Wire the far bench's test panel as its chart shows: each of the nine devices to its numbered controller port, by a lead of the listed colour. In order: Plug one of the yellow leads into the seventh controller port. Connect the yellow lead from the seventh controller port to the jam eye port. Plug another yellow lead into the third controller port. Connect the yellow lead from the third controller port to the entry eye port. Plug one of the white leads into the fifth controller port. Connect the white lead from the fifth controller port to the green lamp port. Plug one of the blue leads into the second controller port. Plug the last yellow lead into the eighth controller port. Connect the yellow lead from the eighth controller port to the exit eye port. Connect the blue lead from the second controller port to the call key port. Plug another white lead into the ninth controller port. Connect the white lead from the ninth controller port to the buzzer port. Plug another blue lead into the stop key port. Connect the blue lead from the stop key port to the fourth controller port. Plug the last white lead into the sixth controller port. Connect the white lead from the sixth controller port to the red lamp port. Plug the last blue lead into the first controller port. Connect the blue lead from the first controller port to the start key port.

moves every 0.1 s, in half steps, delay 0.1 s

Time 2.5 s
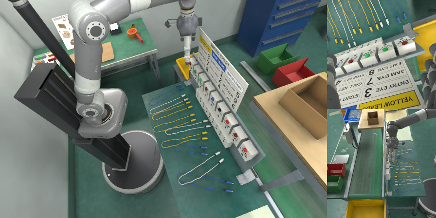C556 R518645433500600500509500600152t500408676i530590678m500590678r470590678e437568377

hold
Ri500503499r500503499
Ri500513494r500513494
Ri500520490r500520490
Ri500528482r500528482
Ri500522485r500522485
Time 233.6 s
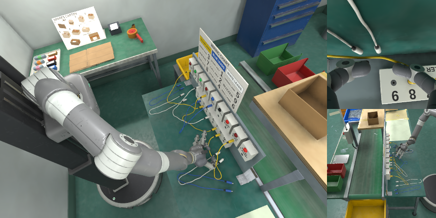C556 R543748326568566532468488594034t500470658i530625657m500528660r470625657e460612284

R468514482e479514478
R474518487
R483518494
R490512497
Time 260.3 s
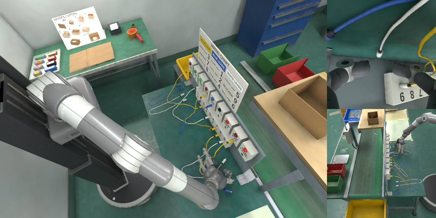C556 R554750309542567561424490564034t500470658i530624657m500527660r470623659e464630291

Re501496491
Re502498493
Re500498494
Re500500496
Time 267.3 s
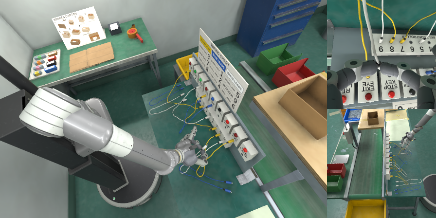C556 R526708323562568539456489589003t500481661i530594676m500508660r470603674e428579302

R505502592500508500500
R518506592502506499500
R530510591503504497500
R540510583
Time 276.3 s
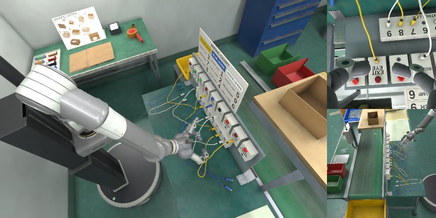C556 R529700319575561524478489597034t500470658i530621660m500527660r470625657e426573313

R531510407499524503500e511518472
R534514408499526503500e517520477
R536520409499528503500e527524486
R539530417499530503500
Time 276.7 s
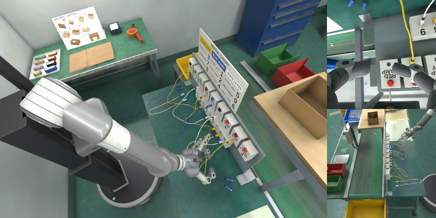C556 R536703298577563511496489599034t500470658i530621660m500527660r470625657e428577307

R540546429500534504500
R541564444501536504500
R540580464501534502500
R533590481499530503500
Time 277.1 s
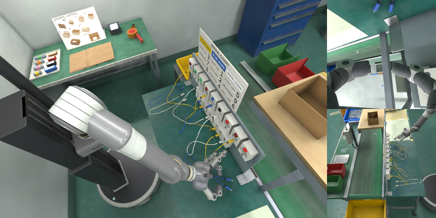C556 R544713284576565495517487598034t500470658i530621660m500527660r470625657e440585306

R525596499499528503500
R520596514499524503500
R512592525498518501500
R503582531497512499500e558560540
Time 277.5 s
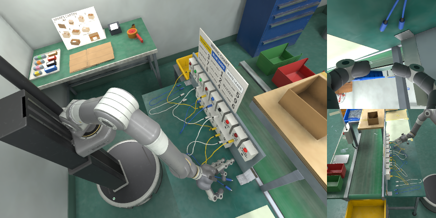C556 R551736282572567480538487592034t500470658i530621660m500527660r470625657e459600314

R498564529498508501500e541548529
R500546522498506501500e529536525
R499526513
hold
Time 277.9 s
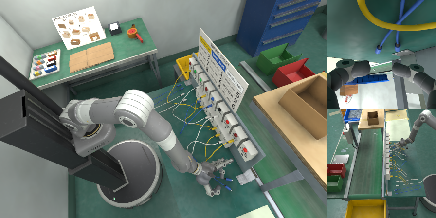C556 R551749288570567475543488589034t500470658i530621660m500527660r470625657e468611320

hold
hold
R518518491500502500500t500504500i500504497m500496500
R533536481500504500500t500505500m500495500
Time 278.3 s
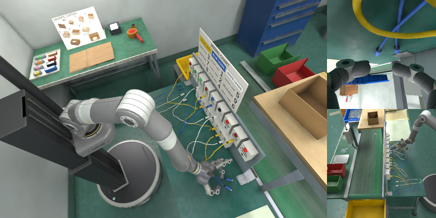C556 R551750287570566475543488589033t500470658i530621660m500527660r470625657e469611321

R534542483500506500500m500495500
R524536489500506500500t500504500m500495500
R511524496t500503500m500495500
R506512498t500503500m500495500
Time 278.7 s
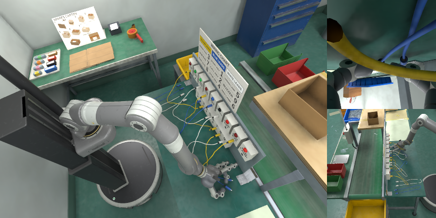C556 R557758284569567472547488587023t500475658i530625657m500521660r470625657e473621322

R500508500t500503500m500496501
Rt500503500m500496500
Rt500504500m500496500
Rt500504500m500495500
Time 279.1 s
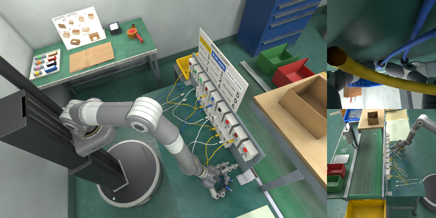C556 R558758284569566472547488587014t500478658i530625657m500516660r470625657e474622322

Rt500504500m500496500
Rt500504500m500496500
Rt500504500m500496500
R499504503t500499500m500501500
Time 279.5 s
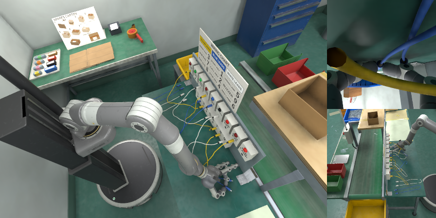C556 R558759284569566472547488587006t500482658i530625656m500512659r470625657e474622321

R499498503t500505497i500496503m500490495r500497502
R497488503t500512492i500493506m500481487r500494505
R491474504t500517489i500493506m500474482r500493506
R481464505t500514491i500492506m500479486r500492506
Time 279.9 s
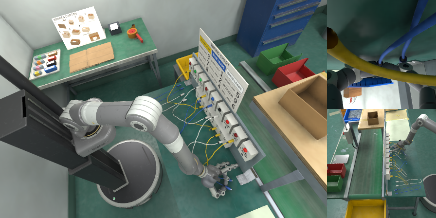C556 R557757284569567472547488587005t500482658i530621660m500511659r470621660e474621322

R471458507t500513493i500492506m500482490r500492506e479454501
R466456506t500509495i500492506m500488494r500492506e477452500
R478472504t500510494i500492505m500486493r500492505e485470501
R492492501t500512493i500492505m500483490r500492505e496490500
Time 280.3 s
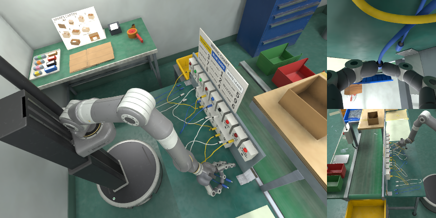C556 R552749285569566472547488587005t500482659i530613666m500510660r470613666e469612323

Ri500492505m500484490r500492505
Rt500509494i500492505m500487492r500492505
Ri500492505r500492505
R497498499500498500500i500494503r500493503
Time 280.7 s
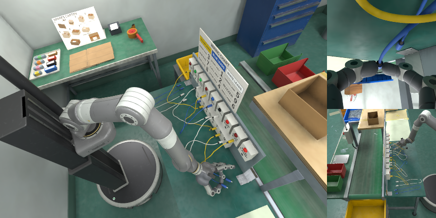C556 R551748285569566472547488587005t500482659i530602673m500511660r470602673e469610323

R486488490500486500500r500496502
R472476483500472500500
R466468477500466500500t500510494i500498501m500486492r500497501
R464468477500464500500t500512493i500497501m500483490r500498501
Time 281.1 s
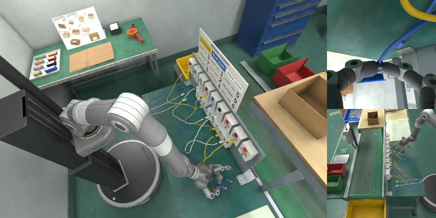C556 R547745284572567479538489592005t500482659i530597675m500511660r470597675e465607315

R463468482502462499500t500514491m500481487
R460466485502462499500t500515490m500478485r500499500
R455462489502464499500t500517489m500475483r500499500e427476431
R450458498502464499500t500518488m500473481
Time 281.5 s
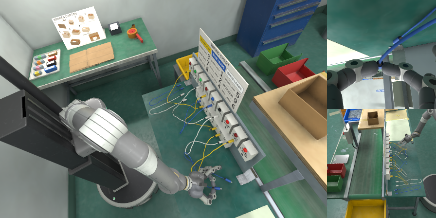C556 R539738280575566499511489599005t500483659i530594676m500511660r470595676e452602299

R446454503500464500500
R442450516500464500500
R444446534501466502500t500519487
R449442551501470502500
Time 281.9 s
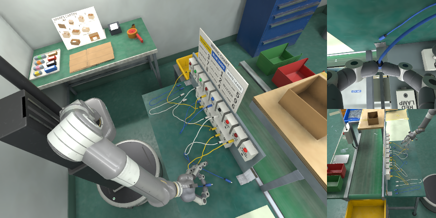C556 R526726283572566520482490598005t500482659i530594676m500510660r470594676e438594292

R462442568501476502500
R473446581501484502500
R485452589501488502500
R496458591501490502500
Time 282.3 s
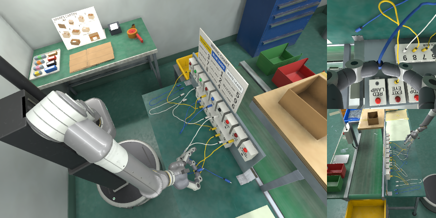C556 R518714299567567530468490594004t500482659i530594676m500510660r470594676e431582300

R510468595501492502500t500517488m500475483
R519480595t500516489i500499500m500478485r500499500
R532490595501496502500t500512492i500496502m500483489r500496502
R543498591t500509494m500487493
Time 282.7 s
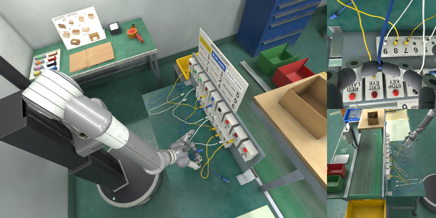C556 R520708317565568533464490593005t500482659i530594676m500510660r470594676e429575311

R556504581499498498500i500499501r500499501
R565510570496500495500t500510493i500501499m500486491r500501499
R569510553t500512492i500502499m500483489r500503499e543522512
R568506538499500496500t500514491i500502499m500481487e539524507
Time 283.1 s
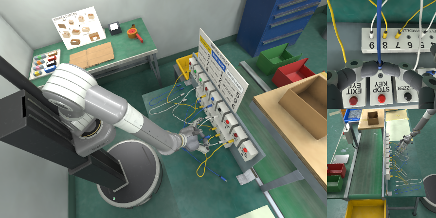C556 R534710337566568533462491592005t500482659i530592677m500511661r470592677e436577317

R556502524t500515490i500502499m500478485r500502499e531518508
R542498516499502498500t500517488m500476482e519512506
R522496507t500518487m500473480
Rt500516489i500499500m500477484r500499500
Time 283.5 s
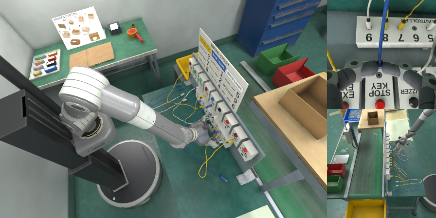C556 R545710342567567532463492592005t500483659i530594676m500511660r470594676e443582319

Rt500513492m500481488
R500500500t500510494i500497501m500486492r500497501
Rt500509494i500499501m500487492r500499501
Ri500501500r500501500
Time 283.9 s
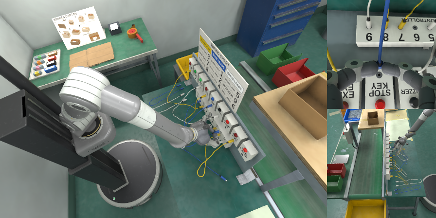C556 R545710342567567532463492593005t500482659i530592677m500510661r470592677e443582319

Rt500511494m500485491
hold
R503496501
R513484506
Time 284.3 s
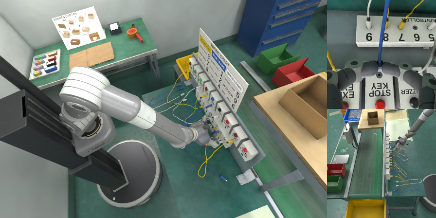C556 R545710342567567532463492593005t500483659i530593677m500511661r470593677e444582319

R522476509
R522482509
R518494508
R513498506
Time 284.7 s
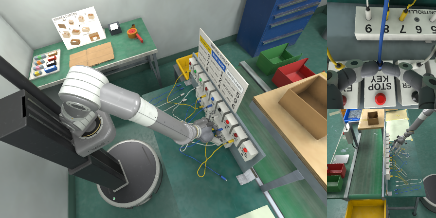C556 R549706343567567532463492593005t500483659i530593677m500511661r470593677e443581319

R510500503
R510498503
R508500503500498496500
R503500503505500485500
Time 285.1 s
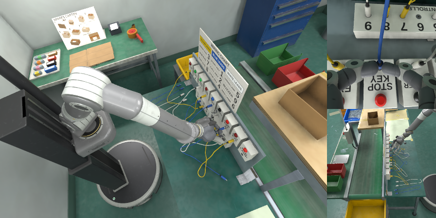C556 R552706344567567532463492593005t500483659i530593677m500511661r470593677e444582319

R501500504510502477500t500513493i500501499m500482489r500501499
R501502502513504472500t500514491m500479486
R500502500511504468500t500516490m500476484
R501502502511506466500t500518489i500501500m500474482
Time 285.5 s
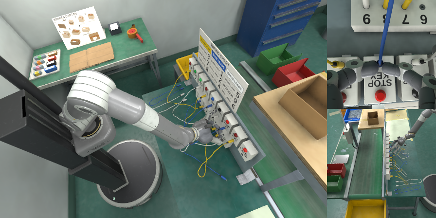C556 R552706345576554535463492593004t500483659i530594676m500511661r470594676e447585318

R501504502513506465500t500520487m500472479
R503504501513506465500m500471479
R503504501513504467500
R505502502508504476500
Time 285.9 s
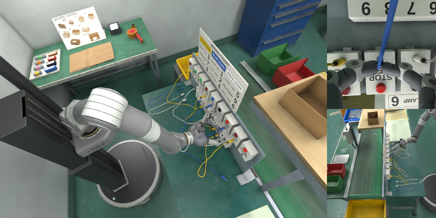C556 R552706345589530535465492594004t500483659i530595676m500511661r470594676e453594311

R508500505504502488500
R511498507
R516498509
R519498510
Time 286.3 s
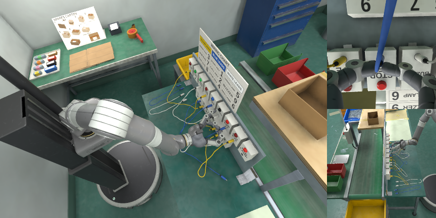C556 R552706344592519534467492594004t500483659i530595676m500510660r470594676e456601307

R521500511
hold
hold
R508498505
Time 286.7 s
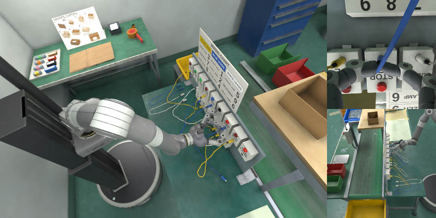C556 R554706345592519534466492594004t500483659i530595676m500511661r470594676e457601307

R506500504
R501500504
R499500503
R498500501
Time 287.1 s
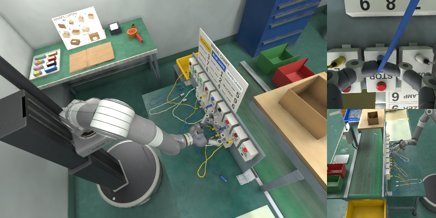C556 R554706345592518534466492594004t500483659i530595676m500511661r470594676e457601307

hold
Rt500517489i500497501m500475483r500498501
Rt500514492i500494502m500480487r500495503
Rt500511493i500495502m500484490r500496502
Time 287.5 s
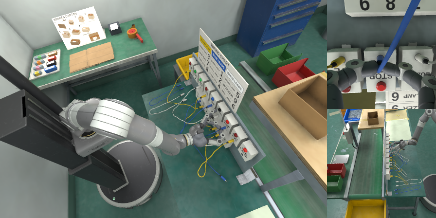C556 R553706345592518535466492594004t500483659i530594676m500511661r470594676e456601307

Ri500499501r500499501
Ri500502500r500502499
hold
Ri500501499r500503499
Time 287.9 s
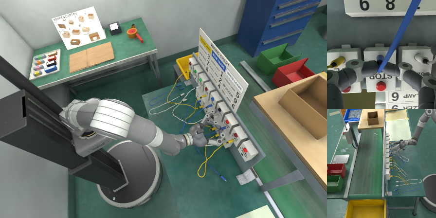C556 R553706345592518535466492594004t500483659i530593677m500511661r470591678e456601307

R501500502t500506495i500507496m500491493r500509496
R503500503t500496498i500517491m500504497r500517491
R503498501t500488500i500523487m500515498r500523486e498500494
R500498500499500503500t500487500i500521486m500518500
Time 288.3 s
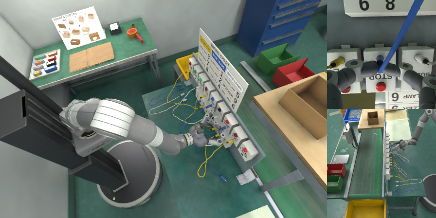C556 R554706345592519535466492594006t500482658i530604672m500511659r470604672e457601307

R492496497495500515500t500489500i500515488m500515501r500516489
R484490497489498528500t500494500i500510492m500507501r500511492
R471484492487498533500t500498500
R461484487487500535500
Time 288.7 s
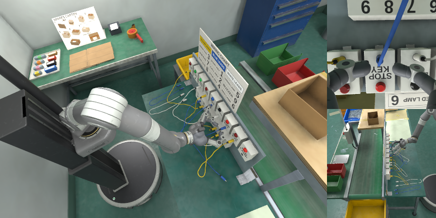C556 R552705345589530534466493594034t500471658i530622659m500528660r470622659e453594311

R452486482492502529500
R445486480497500520500
R437486468499500520500m500499500
R433484453499504520500
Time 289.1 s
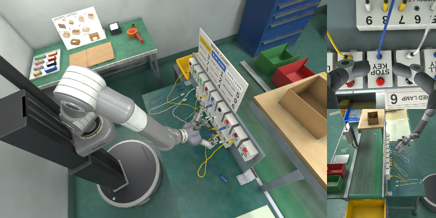C556 R539702340580551532468491594035t500470658i530625657m500528660r470624658e441580318

R449486432499510515500
R476492413501514513500
R498498405499516509500e478498476
R512500401498518505500
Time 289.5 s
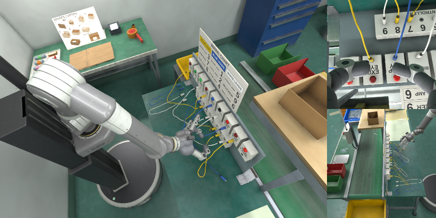C556 R530700324577559525477488597034t500470658i530625657m500527660r470624658e430573318

R517506404499522503500
R522512406499526503500
R528520410500530504500
R530526416500534504500
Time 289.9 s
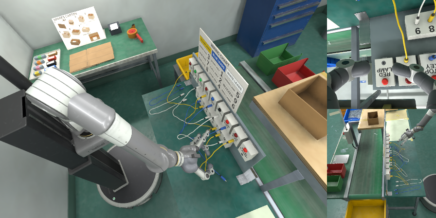C556 R535702302578561511495489599034t500470658i530625657m500527660r470624658e430575313

R532534426499536503500
R534542436499536503500
R533552451499536503500
R533564468499536503500
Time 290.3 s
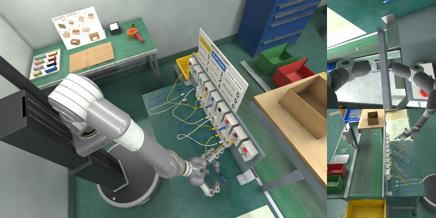C556 R542710285577564491521488597034t500470658i530625657m500527660r470624658e439581312

R529578493501534504500
R524588512501532504500
R520592529499530503500
R514590544499524503500
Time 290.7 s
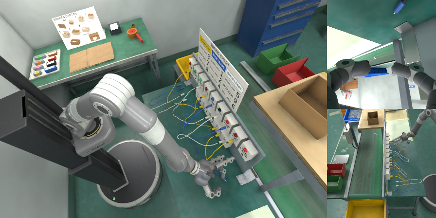C556 R548728284570566474545487589034t500470658i530625657m500527660r470624658e457593322

R509582552498518501500e559564572
R503568552498512501500e545556562
R499554548498508501500e531544553
R499538537497506499500
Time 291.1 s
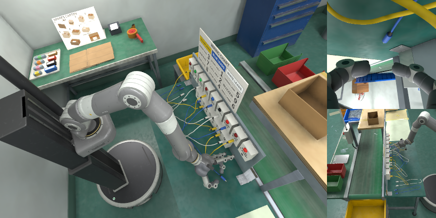C556 R550744293566567467554488583034t500470658i530625657m500527660r470624658e470607336

R498520522
hold
hold
R500500500
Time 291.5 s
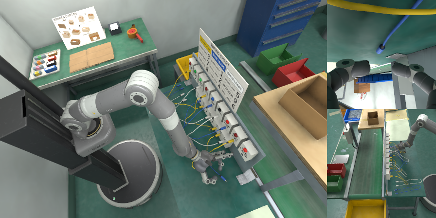C556 R549749298566566464556488582034t500470658i530625657m500527660r470624658e472611342

hold
hold
hold
R512518498t500504500m500496500
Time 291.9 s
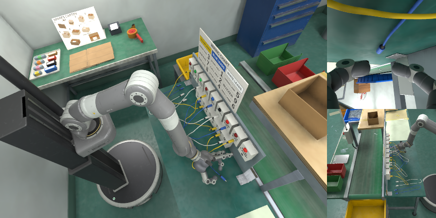C556 R549749298566566464556488582034t500470658i530625657m500527660r470624658e473611342

R521536494500502500500t500505500m500495500
R521544492m500495500
R518536495500502500500t500504500m500495500
R509524496t500503500m500495500
